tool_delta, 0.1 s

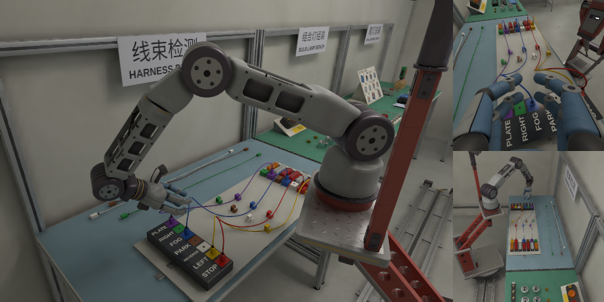R -118 552 757, 68 56 46, 56 0 -83, 17, tips 19 -17 147, 18 16 146, -18 17 147, -18 -17 147. Base. Camera 1527, 1 44 90, 100 -3 0

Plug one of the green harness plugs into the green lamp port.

R545485499484479513499t500500500i500500500m500500500r500499500 B500500500
